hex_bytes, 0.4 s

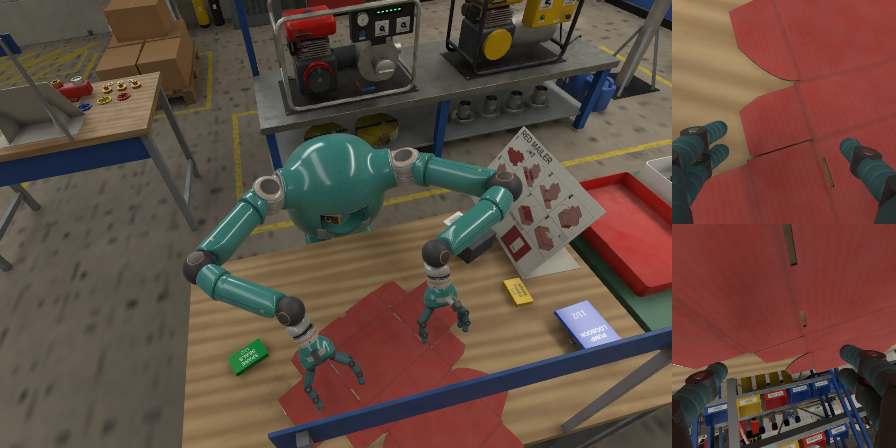R -67 954 318, 45 69 -57, 87 -21 45, 100, tips 0 -60 145, 12 57 147, -12 57 147. L 219 962 467, 10 87 -48, -94 -7 -33, 100, tips 0 59 145, 12 -58 146, -12 -58 147. Base. Camera 1812, -6 73 68, 100 8 0

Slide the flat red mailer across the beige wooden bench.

5E5864A168BB8AF7FD33D80080080080080080080080080084683F855848609766346800800800800800800800800800800800800
